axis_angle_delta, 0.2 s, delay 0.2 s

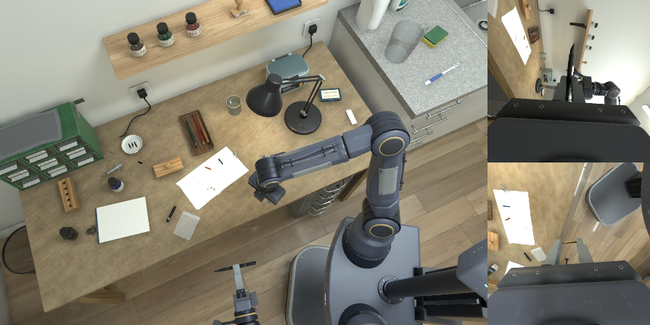R 428 -220 287, 1 0 -100, -85 53 -1, 31. L 486 23 284, 34 -94 0, 0 0 100, 9. Base. Camera 424 130 1416, 8 -37 -92, -99 -15 -2

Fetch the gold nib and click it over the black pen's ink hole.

right position: 0.0 0.0 0.0; gripper: 2.8
left position: 0.0 0.0 0.0; gripper: 0.0
base: 1.5 1.0 -1.4
